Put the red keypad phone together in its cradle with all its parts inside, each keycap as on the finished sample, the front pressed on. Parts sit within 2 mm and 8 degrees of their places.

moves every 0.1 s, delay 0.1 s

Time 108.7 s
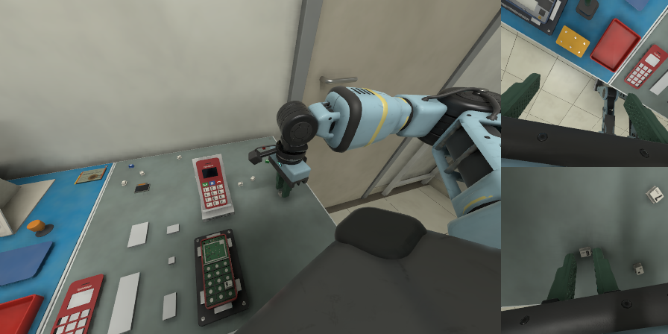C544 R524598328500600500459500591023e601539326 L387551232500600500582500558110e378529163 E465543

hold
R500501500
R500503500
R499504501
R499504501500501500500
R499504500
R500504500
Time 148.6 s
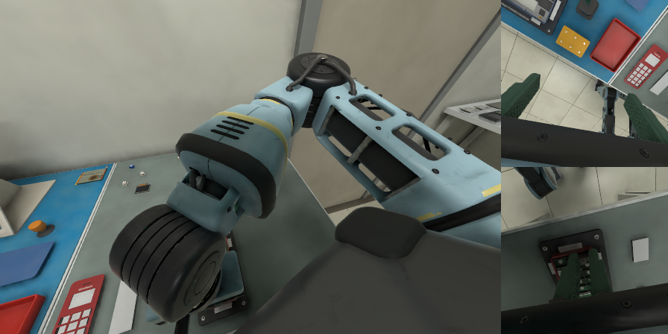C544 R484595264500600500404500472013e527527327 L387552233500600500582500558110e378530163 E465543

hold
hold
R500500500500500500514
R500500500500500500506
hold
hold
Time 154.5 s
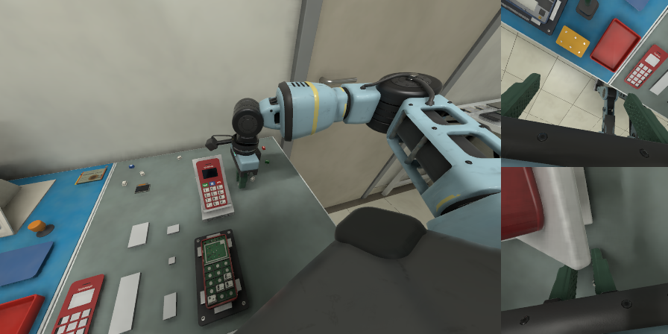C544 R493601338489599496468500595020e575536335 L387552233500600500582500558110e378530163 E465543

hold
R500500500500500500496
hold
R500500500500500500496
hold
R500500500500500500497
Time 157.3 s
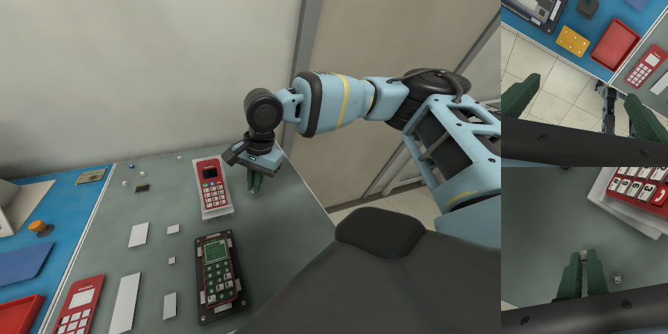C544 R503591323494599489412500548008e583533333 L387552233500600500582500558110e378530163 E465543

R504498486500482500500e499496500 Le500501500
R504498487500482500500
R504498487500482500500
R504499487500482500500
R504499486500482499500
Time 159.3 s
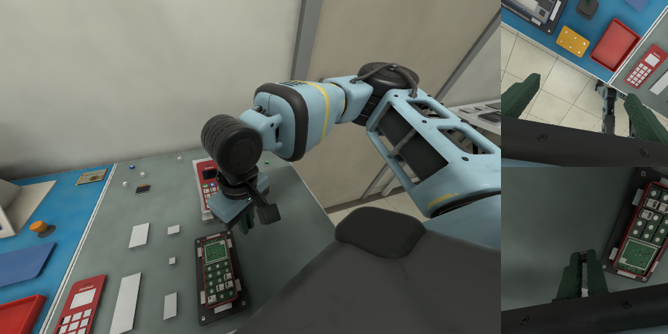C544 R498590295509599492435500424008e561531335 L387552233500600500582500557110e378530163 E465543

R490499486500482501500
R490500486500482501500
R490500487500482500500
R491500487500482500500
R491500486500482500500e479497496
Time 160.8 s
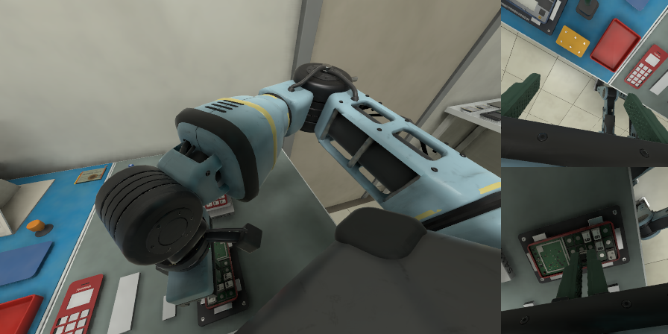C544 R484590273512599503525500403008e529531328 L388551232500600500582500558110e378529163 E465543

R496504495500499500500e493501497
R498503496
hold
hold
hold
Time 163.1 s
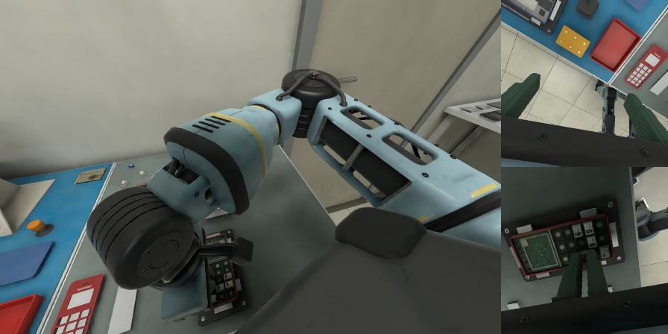C544 R482595271512599503528499404008e526533327 L387551232500600500582500558110e378530163 E465543

hold
R500500500500500500507
hold
hold
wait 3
R500498500
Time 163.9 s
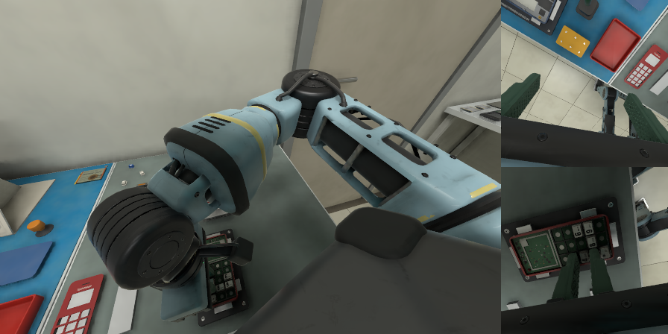C544 R481595271512599503528499404015e526533327 L387551232500600500582500558110e378530163 E465543

R501496500
R501493503500502500500
R500489506500504501500
R499484511500508501500
R498481516500512502500
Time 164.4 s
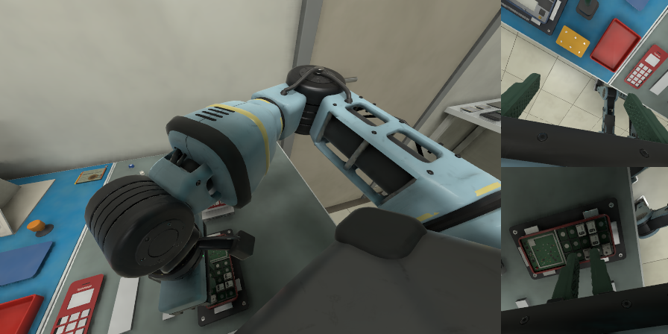C544 R482591273511599502524500403015e527531328 L387551232500600500582500558110e378530163 E465543

R497481522500515502500
R497481526500517502500e522489506
R497481527500518502500e521489505
R496481527500518502500e520490504
R496482526500518502500
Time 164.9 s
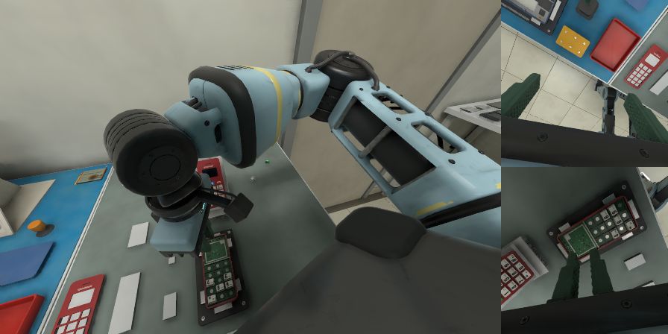C544 R480581285508600499494500400015e537527331 L387552233500600500582500558110e378530163 E465543

R497482526500519502505
R496483526501518502500
R495485525501518502500
R494487523501518501500
R494487523501519501500e506491499
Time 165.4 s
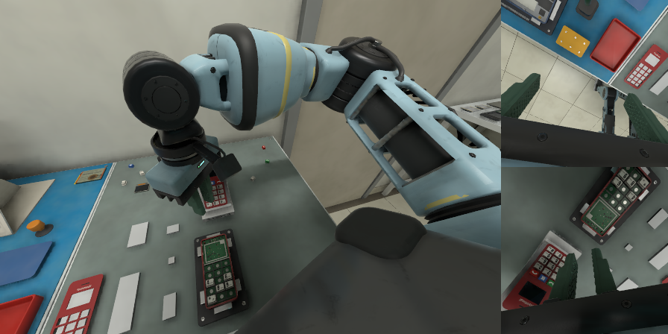C544 R478571299503600498461499408020e546522332 L387551232500600500582500558110e378530163 E465543

R495488524501519501500e506491499
R496488524501519501504e506493499
R496489523501518501500e505495499
R496488523501518501500e504494499
R496489522501518501500
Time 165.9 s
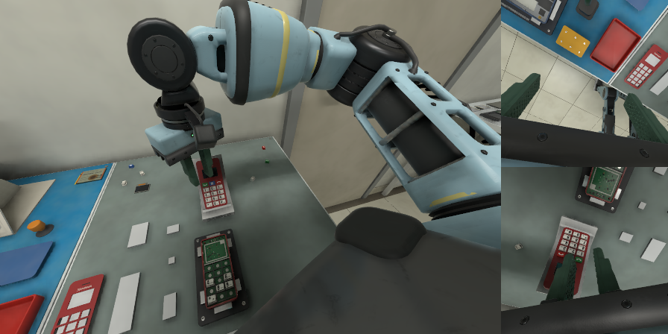C544 R475565312501600498432499427024e549519331 L387552232500600500582500558110e378530163 E465543

R495491522501518501500
R494495522501518500500
R492497523501518500503
R491499524501519500500
R490500523501519500500e492497497
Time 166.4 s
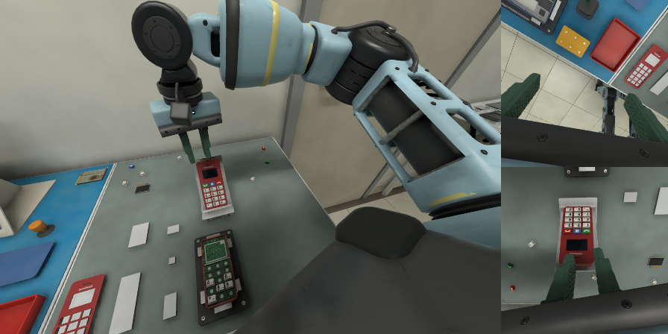C544 R471562324500600499411500455024e548518331 L387552233500600500582500558110e378530163 E465543

R490500522500518500500
R490499522500518500503
R491500523500518500496
R492501523501518500500
R491501523501519500500
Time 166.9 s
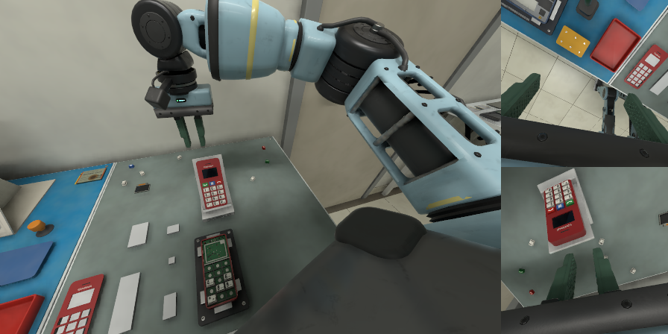C544 R467562337500600499401500488023e543517330 L387552233500600500582500558110e378530163 E465543

R490502523501519500500
R490508524500518500500e486502496
R490515524500518500500
R488522523501517500500
R487528522501516501500
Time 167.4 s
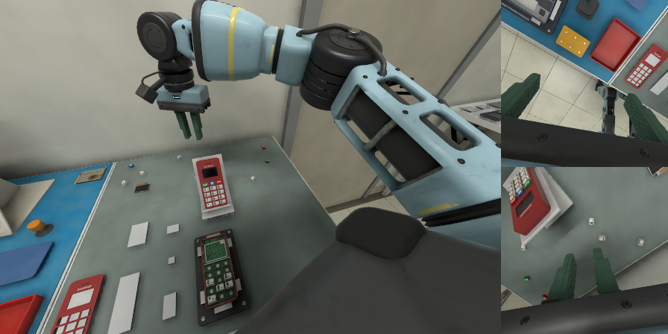C544 R461566349500600500403501523023e535519328 L387551232500600500582500558110e378530163 E465543

R488533518500513501500
R490537513500510500500
R494539507501506500500e492518501
R497539503501503500500e498517502
R498533503e498515501
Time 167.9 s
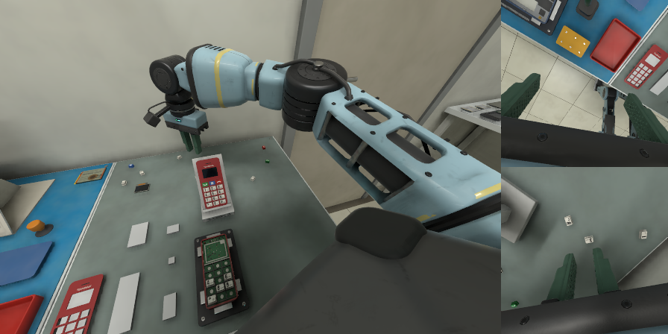C544 R456585356500600500409500541023e528529327 L388551232500600500582500558110e378529163 E465543

R497527505e496513499
R498520505
R499515504
R500508503
R501504501
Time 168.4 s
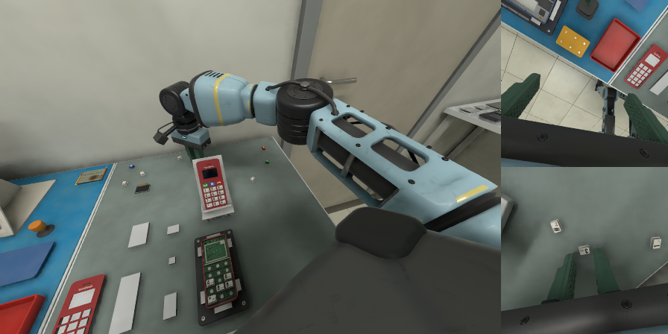C544 R455598359500600500409500541023e525537327 L387552233500600500582500558110e378530163 E465543

R501501501
hold
hold
hold
R499502500
R499503500
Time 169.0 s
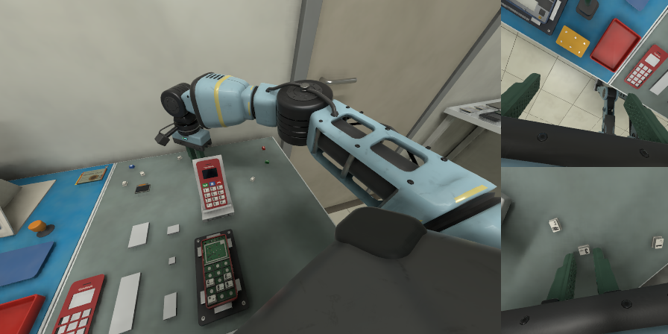C544 R455598359500600500409500541023e526537328 L387552233500600500582500558110e378530163 E465543

R499505500
R499505500
R499505499
R500504499
hold
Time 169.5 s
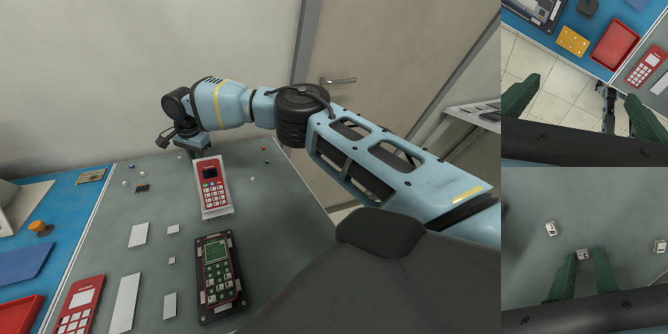C544 R455601359500600500409500541023e525539327 L387552233500600500582500558110e378530163 E465543

hold
hold
R500500500500500500496
hold
hold
R500500500500500500496
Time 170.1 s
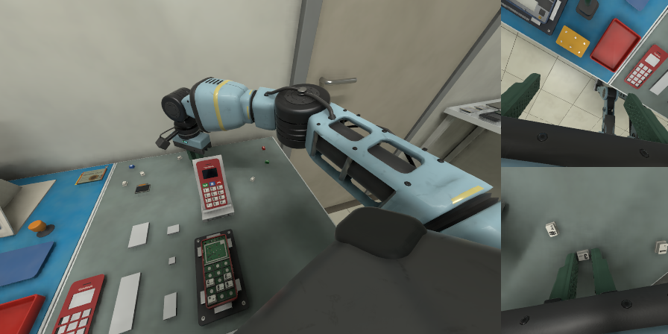C544 R455601359500600500409500541019e525539327 L387552233500600500582500558110e378530163 E465543

hold
R500500500500500500496
hold
R500500500500500500497
hold
R500500500500500500497
R500500500500500500497
R500500500500500500497
R500500500500500500497
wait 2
R500498500
R500495500
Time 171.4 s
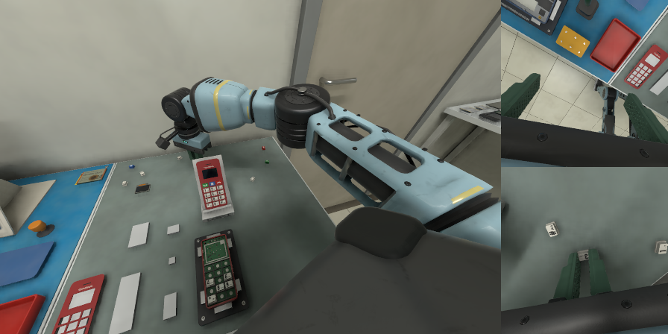C544 R455601359500600500409500541013e525539327 L387552233500600500582500558110e378530163 E465543

R501488499
R501481498
R501471498
R502465497
R503461494500499500500e505477499 Le500501500
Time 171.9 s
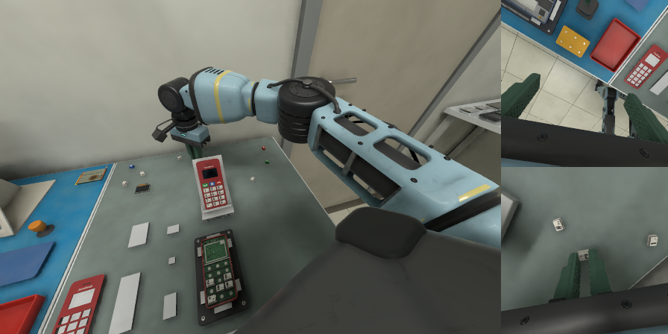C544 R455593358500600500409500541013e526535328 L387552233500600500582500558110e378530163 E465543

R504460490500497500500e507476499
R506460486500495500500e510476499
R507462483499493500500
R511466479499490500500
R514469475500488500500
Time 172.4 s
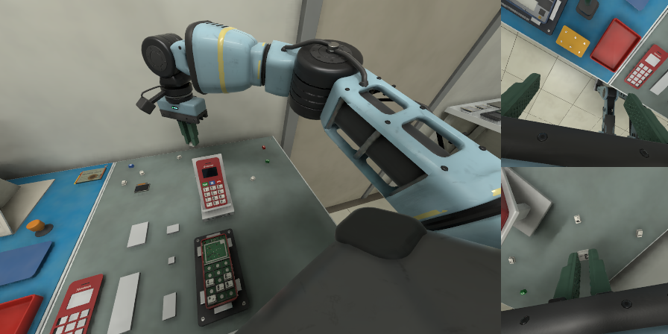C544 R458571352500600500406500534013e531522327 L388551232500600500582500558110e378529163 E465543

R516478471500487500500
R515485467500487499500
R516492463499487499500e521491503
R518496459499487500500e521492503
R517500458499487500500e519495503
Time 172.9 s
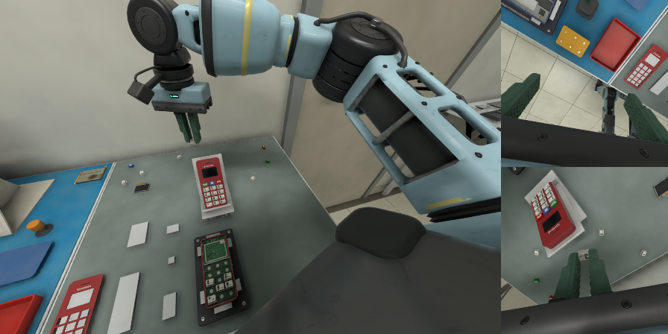C544 R466561336500600500401500511013e542516329 L387551233500600500582500558110e378529163 E465543

R516504458499487500500e514499502
R514508459499489500500e510500502
R514513460499490499500e507503502
R514515462500490500500e506503502
R516519464500491500500e505505502
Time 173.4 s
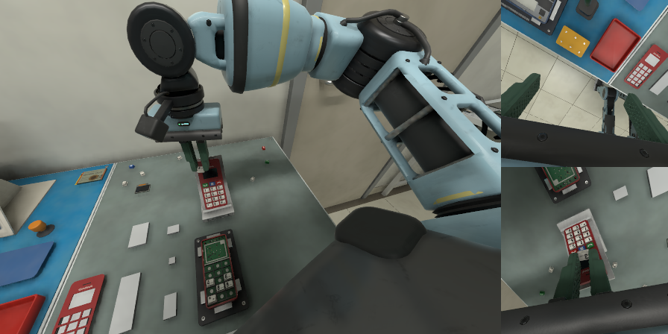C544 R475564313500600500401500489013e550515330 L387552233500600500582500558110e378530163 E465543

R516521465499492500500e504506503
R516524466499492499500e501507503
R514526467499494500500e498507502
R512529468499496500500
R511529470500497500500
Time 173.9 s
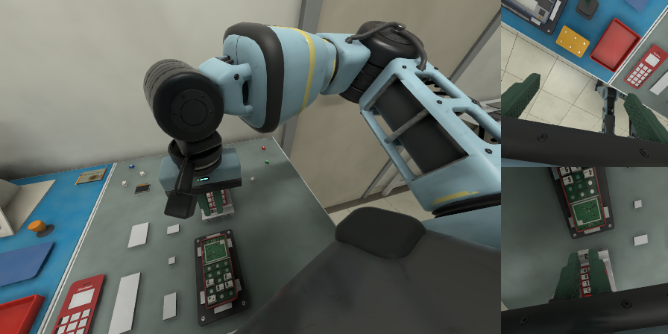C544 R483575295500600500403500475013e551518331 L387552233500600500582500558110e378530163 E465543

R509528473500498500500
R507525477
R505521481
R504515485
R503510490
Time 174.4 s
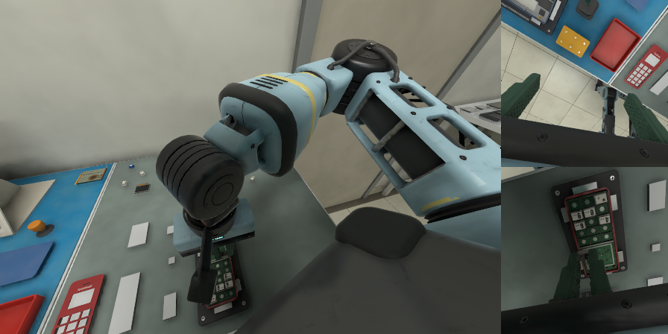C544 R488589281500600500404500472013e545523332 L387552233500600500582500558110e378530163 E465543

R503506494e497499499
R502504497
hold
hold
R500500500
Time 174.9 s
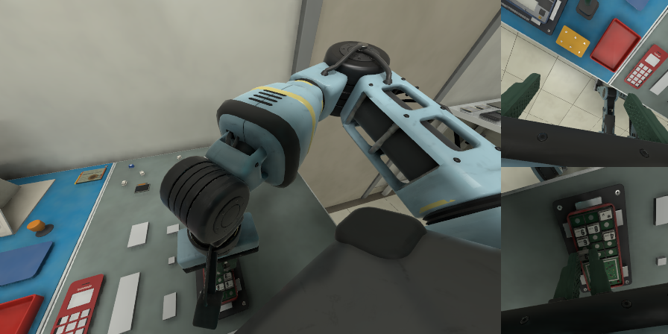C544 R489592278500600500404500472013e543524331 L387551232500600500582500558110e378529163 E465543

hold
hold
R499502499
R498503499
R499505499
R500506500
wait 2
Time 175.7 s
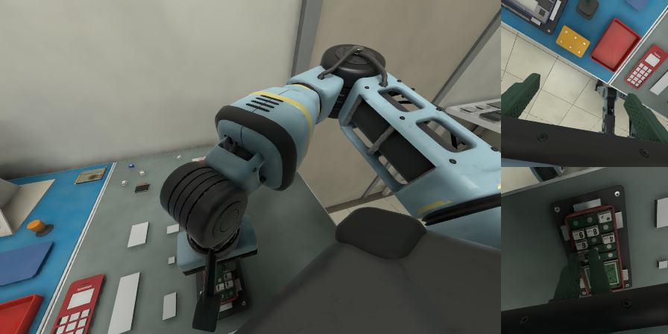C544 R489594277500600500404500472013e542525331 L387551232500600500582500558110e378529163 E465543

R500500500
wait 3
R500501500
hold
R501501500
hold
hold
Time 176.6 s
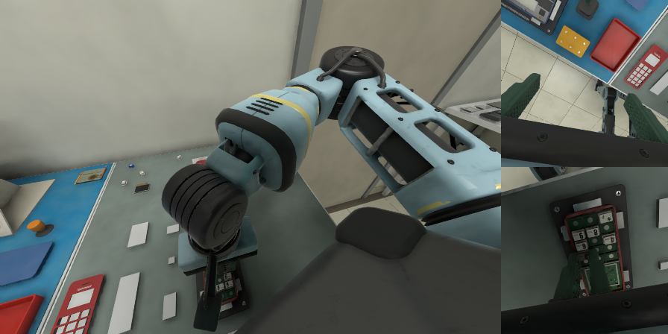C544 R489595278500600500404500472013e542525332 L387551232500600500582500558110e378529163 E465543

R500500500500500500506
hold
hold
hold
R500498500
R500497501
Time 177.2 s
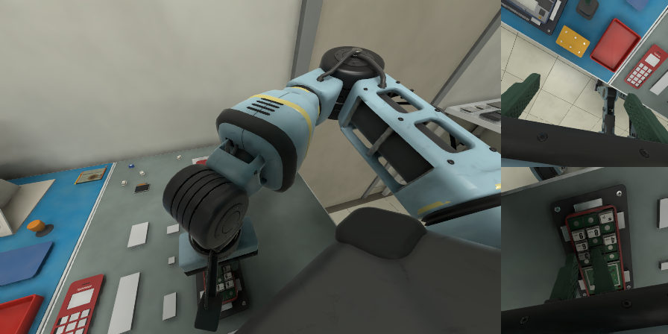C544 R489595278500600500404500472019e542525332 L387551232500600500582500558110e378529163 E465543

R502495504500501500500
R505493508500502500504
R510492515500503500500
R514493521500505500500
R518495528500506500500
